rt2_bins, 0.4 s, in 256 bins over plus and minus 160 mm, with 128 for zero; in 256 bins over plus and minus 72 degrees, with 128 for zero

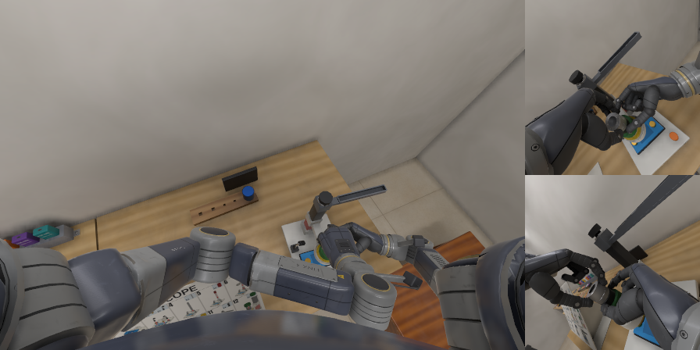R 245 -203 179, -45 89 -7, 89 46 2, 17, tips 18 24 124, 21 67 125, 6 45 63, -10 43 56, -22 41 51. L 236 -194 215, 7 0 -100, -100 -3 -7, 30, tips 16 -24 124, 23 -69 125, 6 -69 124, -10 -40 64, -21 -39 58. Base. Head 0 60. Camera 98 -4 853, 49 0 -87, 0 -100 0

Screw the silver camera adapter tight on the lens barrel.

0 128 128 128 128 128 128 251 129 128 128 128 128 128 128 128 128 128 128 128 128 128 128 128 128 128 132 130 47 218 128 124 127 128 130 127 128 130 128 128 128 125 128 128 126 128 128 128 128 128
